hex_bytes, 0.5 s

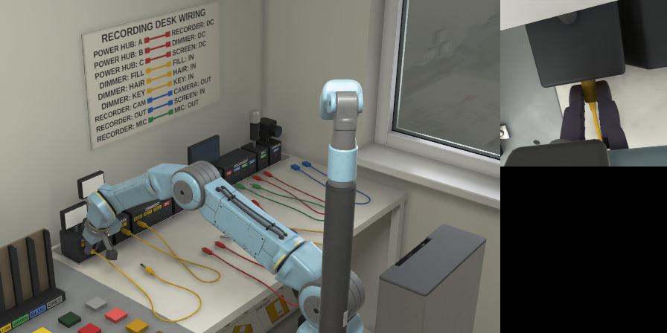R -435 1106 1879, -35 89 29, 63 0 77, 12. Base. Camera 1155, 0 41 91, 100 -1 0

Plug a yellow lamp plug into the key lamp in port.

7EC7EE7E08017EB8079F3800800800
